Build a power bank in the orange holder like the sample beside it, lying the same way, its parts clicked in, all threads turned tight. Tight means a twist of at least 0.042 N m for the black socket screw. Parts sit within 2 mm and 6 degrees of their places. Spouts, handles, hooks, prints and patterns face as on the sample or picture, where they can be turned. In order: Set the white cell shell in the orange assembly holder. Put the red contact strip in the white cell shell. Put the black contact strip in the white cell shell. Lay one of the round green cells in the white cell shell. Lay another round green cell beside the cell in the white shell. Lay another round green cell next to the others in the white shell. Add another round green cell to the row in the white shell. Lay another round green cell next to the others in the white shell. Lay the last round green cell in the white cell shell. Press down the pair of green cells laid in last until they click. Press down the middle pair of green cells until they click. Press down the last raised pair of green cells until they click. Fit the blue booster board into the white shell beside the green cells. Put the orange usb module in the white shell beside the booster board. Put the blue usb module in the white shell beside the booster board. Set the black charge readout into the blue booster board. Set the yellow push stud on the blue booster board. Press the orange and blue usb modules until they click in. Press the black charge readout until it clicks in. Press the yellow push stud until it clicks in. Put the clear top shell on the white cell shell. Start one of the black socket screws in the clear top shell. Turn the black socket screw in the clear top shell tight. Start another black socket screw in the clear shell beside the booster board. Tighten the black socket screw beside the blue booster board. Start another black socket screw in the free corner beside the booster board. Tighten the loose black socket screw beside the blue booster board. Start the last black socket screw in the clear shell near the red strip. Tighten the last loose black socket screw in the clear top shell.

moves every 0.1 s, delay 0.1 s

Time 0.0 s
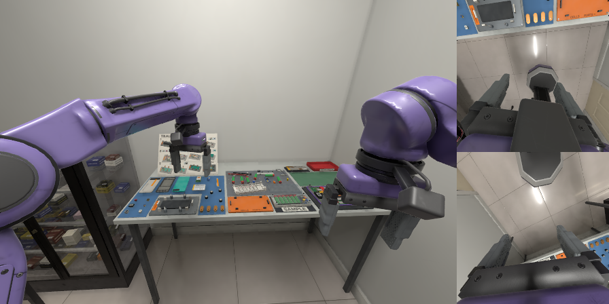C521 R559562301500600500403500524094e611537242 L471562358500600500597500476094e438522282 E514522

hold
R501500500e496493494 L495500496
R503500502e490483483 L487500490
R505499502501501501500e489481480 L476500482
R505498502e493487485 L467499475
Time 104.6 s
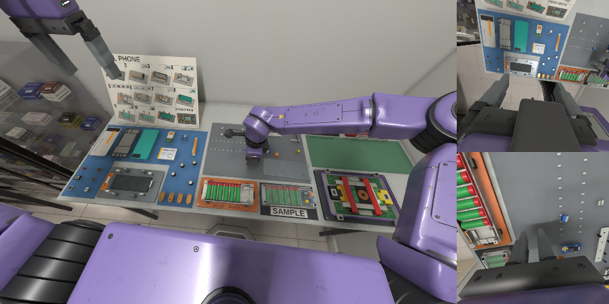C558 R527633327499600500509500600022e596546289 L426549332500600500599500488094e386527266 E507558

R558503544
R552504540
R539506529
R524507519
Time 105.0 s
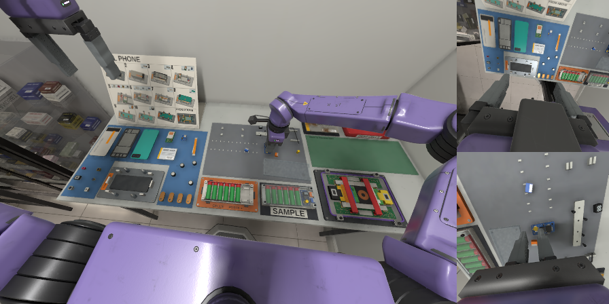C558 R546634341499600500509500600022e602548286 L426549332500600500599500488094e386527265 E507558

R511507508
R504506503
hold
hold
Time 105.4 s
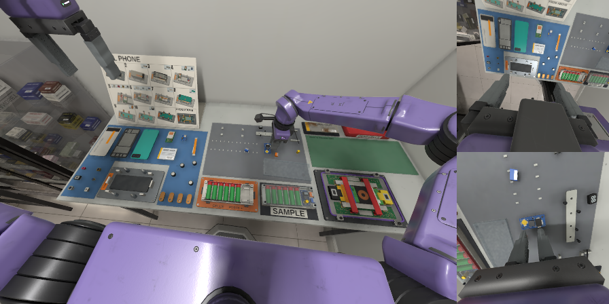C558 R550636343500600500509500600022e603550287 L426549332500600500599500488094e386527265 E507558

hold
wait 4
R497502501
R493504501
R489506501
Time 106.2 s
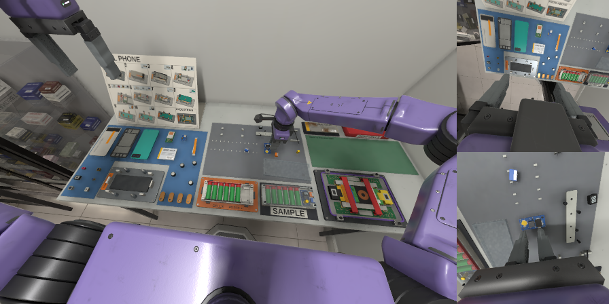C558 R548637344500600500509500600022e602550287 L426549332500600500599500488094e386527266 E507558

R488508501
R490510501
R495511500
R498509500
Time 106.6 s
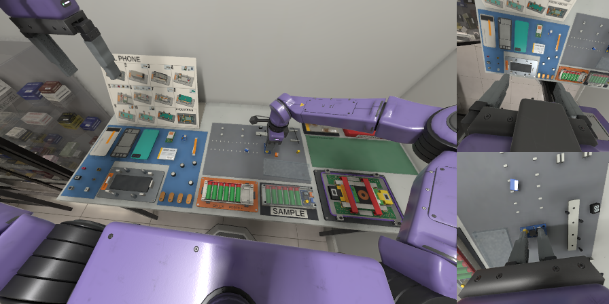C558 R545640344500600500509500600022e599552290 L426549332500600500599500488094e386527265 E507558

R500507500
R500505500
hold
hold
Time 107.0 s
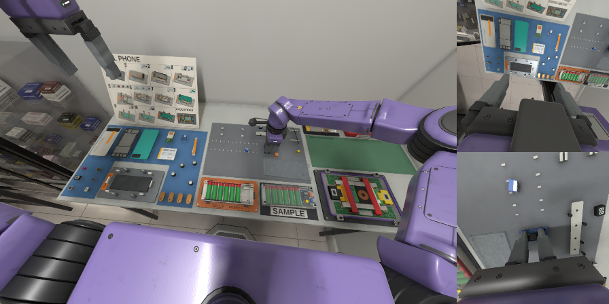C558 R545642344500600500509500600022e599553290 L426549332500600500599500488094e386527265 E507558

hold
R500499500500500500478
hold
hold
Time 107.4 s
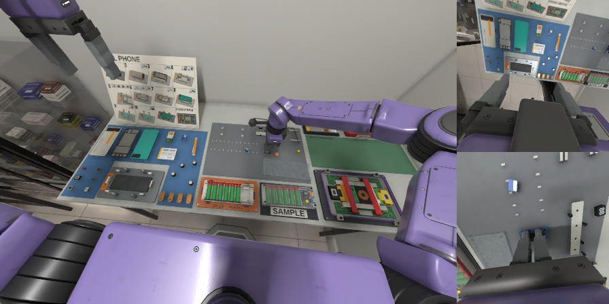C558 R545642344500600500509500600012e599553290 L426549332500600500599500488094e386527265 E507558

R500500500
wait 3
R500495500
R500489499
R499481497
R496477492
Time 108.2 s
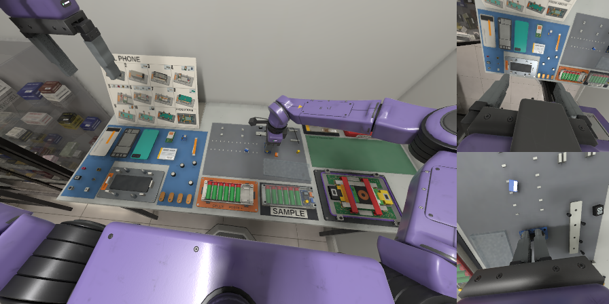C558 R545640344500600500509500600012e600551289 L426549332500600500599500488094e386527265 E507558

R489480478
R480487463
R472494447e502486492
R467497438
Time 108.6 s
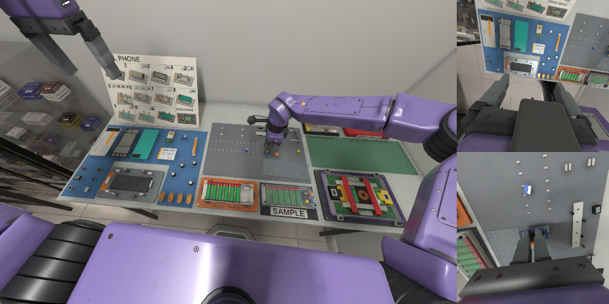C558 R540633335500600500509500600012e601546286 L426549332500600500599500488094e386527265 E507558

R464500433
R464500432
R464500432
R466501435
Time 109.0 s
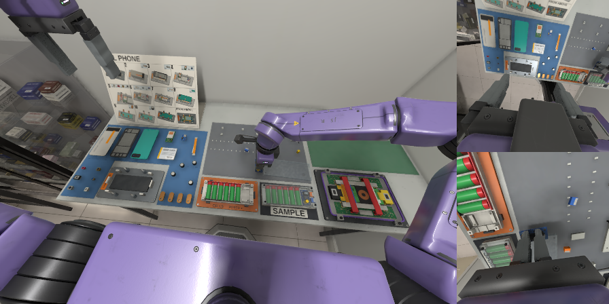C558 R527633311500600501509499600012e598542286 L426548332500600500599500488094e386527266 E507558

R471503445
R478506459
R487507476
R495507490
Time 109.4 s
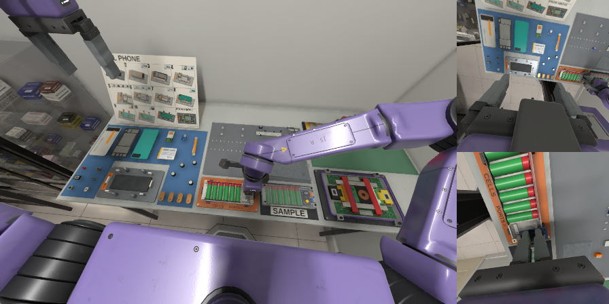C558 R518634293501600500509500600012e592542290 L426548332500600500599500488094e387527266 E507558

hold
hold
R500500500
hold
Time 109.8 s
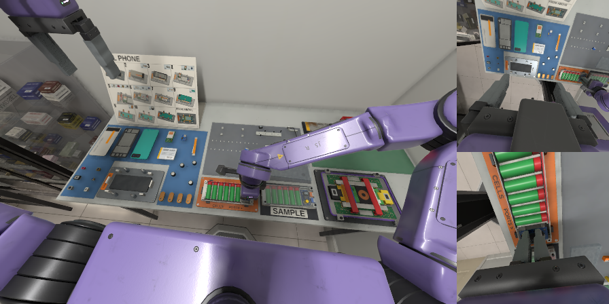C558 R517635291500600500509500600012e592542290 L426548332500600500599500488094e386527265 E507558

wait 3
R500501500
R499503499
R499505499
R500507500
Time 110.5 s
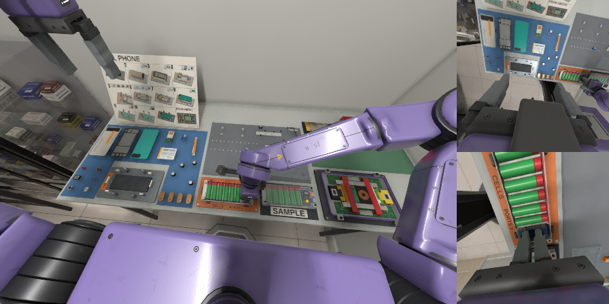C558 R517636291500600500509500600012e591543290 L426548332500600500599500488094e386527265 E507558

R500509500
R500510500
R500509500
R500506500
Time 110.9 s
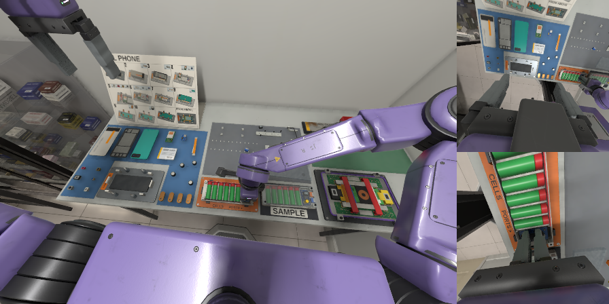C558 R517640291500600500509500600012e590544292 L426548332500600500599500488094e386527265 E507558

hold
hold
R500502500500500500510
hold
hold
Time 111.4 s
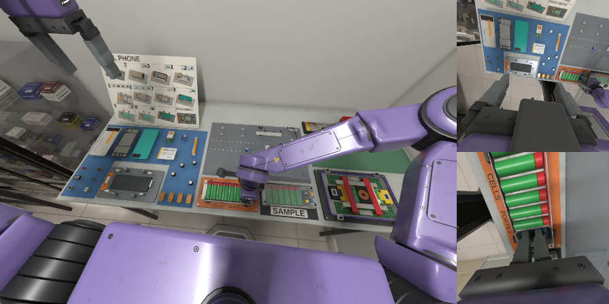C558 R517640292500600500509500600021e590544292 L426548332500600500599500488094e386527266 E507558

hold
R500501498
R500498498
R501492499
R501483500
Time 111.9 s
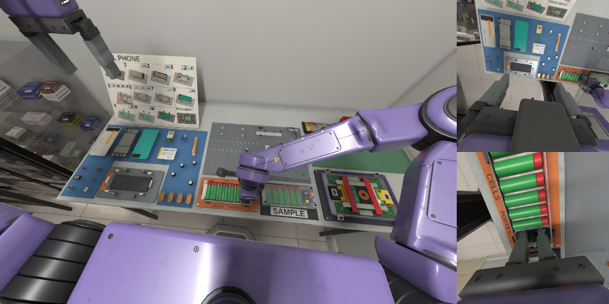C558 R517640291500600500509500600022e590544291 L426548331500600500599500488094e386527265 E507558

R503476503500497500500
R511479513500489500500
R520486525500479500500
R531494539500467500500
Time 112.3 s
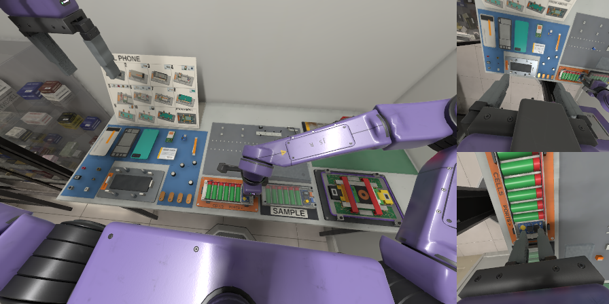C558 R520632296500600500497500600022e596541287 L426548332500600500599500488094e387527266 E507558

R539499549500459500500
R544501555500453500500
R546502556500452500500
R546503557500451499500
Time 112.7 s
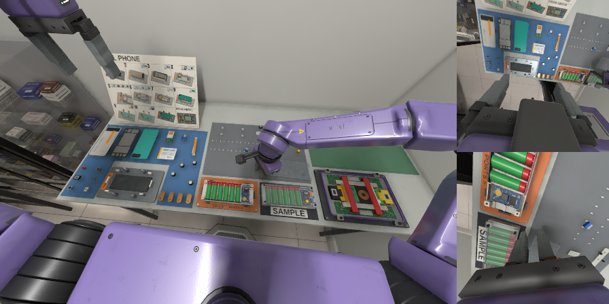C558 R535632314499600500445500584022e604541282 L426548332500600500599500488094e386527265 E507558

R545503556500452499500
R542504552501455499500
R537505546501460500500
R526507533501471500500
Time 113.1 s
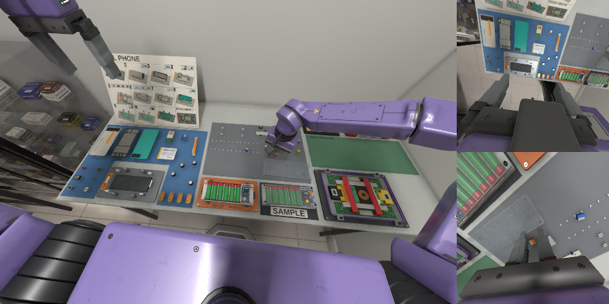C558 R550633333500600500409500542022e607544281 L426548331500600500599500488094e386527265 E507558

R516508520500482499500
R506507508500492499500
R502505503
hold
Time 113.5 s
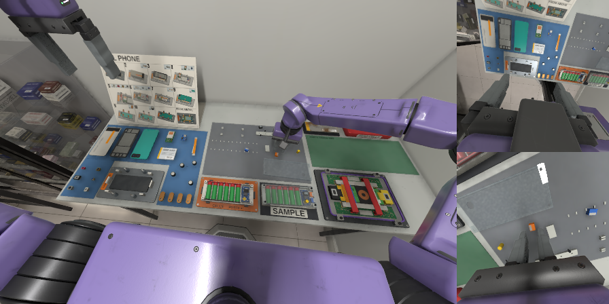C558 R554636338500600500404500526022e606546282 L426548332500600500599500488094e386527265 E507558

hold
hold
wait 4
R500503498500499500500
R499506497500497500500
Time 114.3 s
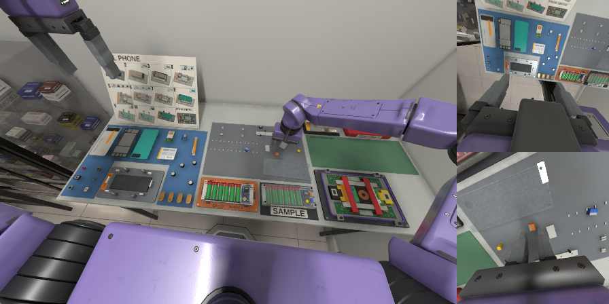C558 R554636338500600500404500526022e606546282 L426548332500600500599500488094e386527265 E507558

R499509496500496500500
R499510497
R500512498500498500500
R500512499
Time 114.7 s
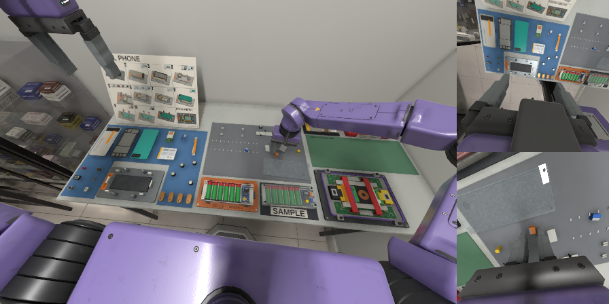C558 R554639337500600500403500523022e606548283 L426548332500600500599500488094e386527265 E507558

R500510500
R500507500
R500504500
hold
